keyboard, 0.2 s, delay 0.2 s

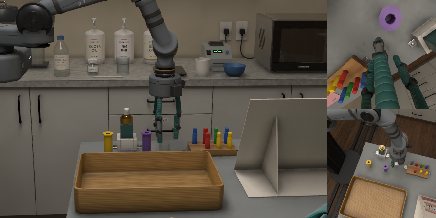R 10 566 1686, 1 100 0, -99 1 -10, 58. Camera 629, 0 27 96, 100 -1 0

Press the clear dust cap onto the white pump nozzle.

> f8
